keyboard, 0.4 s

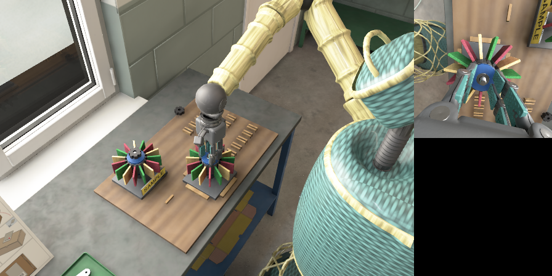R 12 902 784, 0 100 0, -69 0 73, 35. Camera 1046, 0 73 69, 100 0 0

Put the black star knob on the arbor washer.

> a5 r28 w15
